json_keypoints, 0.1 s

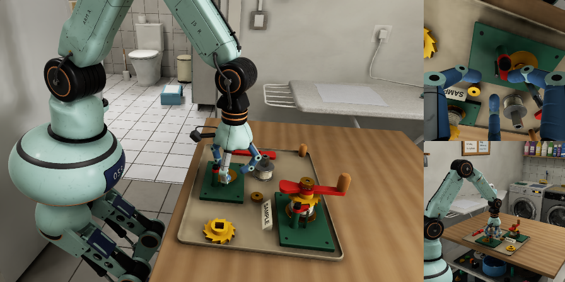R 416 -131 56, 0 0 -100, 23 97 0, 44, tips 0 -30 133, 26 15 133, -26 15 133. Base. Camera 437 -735 479, -10 87 -48, 99 13 2
{"arm": {"points": [415.7, -130.3, 175.9, 408.9, -161.8, 56.0, 423.4, -99.6, 55.8], "thumb": [0.0, -29.9, 132.8], "index": [26.0, 14.8, 132.9], "middle": [-26.1, 15.0, 132.6]}, "base": [0.0, 0.0, 0.000]}

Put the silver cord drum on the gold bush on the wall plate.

{"arm": {"points": [415.4, -128.3, 177.9, 408.6, -159.7, 58.0, 423.0, -97.8, 57.8], "thumb": [0.0, -29.9, 133.7], "index": [26.1, 14.8, 132.8], "middle": [-26.1, 15.1, 132.5]}, "base": [-0.1, 0.0, 0.000]}
